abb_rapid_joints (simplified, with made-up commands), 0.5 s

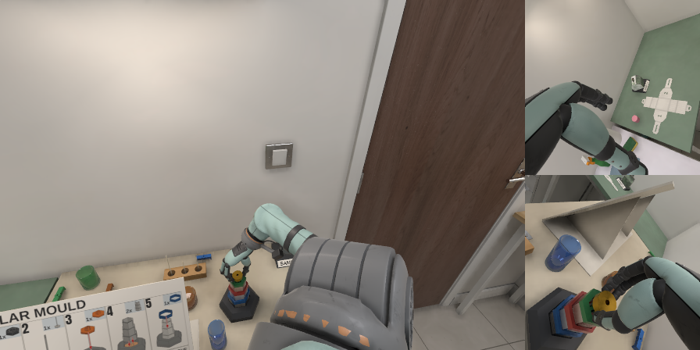R joints -18 36 25 98 100 -92 -37, 264 -471 146, -1 -1 -100, 76 65 -1, 23, tips 13 21 104, 21 56 105, 5 56 105. L joints -27 92 66 110 134 -110 53, 305 468 598, 0 0 -100, -100 0 0, 81, tips 13 10 103, 18 -89 104, 3 -90 105. Torso joints 435. Base. Head -67 33. Camera 24 -82 787, 32 -77 -55, -92 -39 0
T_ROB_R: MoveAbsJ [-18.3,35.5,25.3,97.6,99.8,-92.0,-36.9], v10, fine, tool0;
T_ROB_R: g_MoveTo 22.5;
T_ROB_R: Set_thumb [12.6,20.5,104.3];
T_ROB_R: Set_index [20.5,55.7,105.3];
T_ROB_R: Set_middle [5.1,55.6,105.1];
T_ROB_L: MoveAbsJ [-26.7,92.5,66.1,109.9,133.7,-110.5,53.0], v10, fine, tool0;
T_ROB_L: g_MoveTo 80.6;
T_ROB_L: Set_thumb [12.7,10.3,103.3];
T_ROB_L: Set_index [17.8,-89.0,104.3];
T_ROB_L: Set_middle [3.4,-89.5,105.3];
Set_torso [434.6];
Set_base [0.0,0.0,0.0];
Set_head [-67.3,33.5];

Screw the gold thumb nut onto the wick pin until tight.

T_ROB_R: MoveAbsJ [-20.9,12.0,29.1,117.6,45.4,-80.1,20.4], v200, fine, tool0;
T_ROB_R: g_MoveTo 7.5;
T_ROB_R: Set_thumb [14.6,34.3,101.0];
T_ROB_R: Set_index [19.1,47.6,103.5];
T_ROB_R: Set_middle [4.9,49.6,103.1];
T_ROB_L: MoveAbsJ [-26.7,92.5,66.1,110.0,133.6,-110.4,53.0], v10, fine, tool0;
Set_base [-0.2,0.0,0.0];
Set_head [-67.2,33.5];
